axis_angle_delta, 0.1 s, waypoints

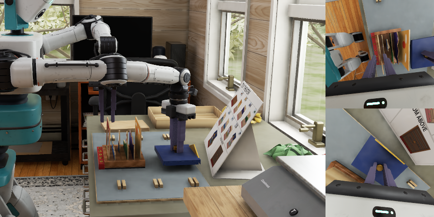R 604 -43 65, 0 0 -100, 49 -87 0, 23. L 364 24 163, 0 0 -100, 100 -4 0, 26. Base. Camera 214 -1630 585, 20 95 -22, 98 -20 3

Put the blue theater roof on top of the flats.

right position: -0.5 0.4 9.5; rotation: 0.00 -0.01 1.00 11.4; gripper: 1.3
left position: 1.0 6.7 3.9; rotation: -1.00 0.03 0.08 0.2
base: 0.0 0.0 0.0
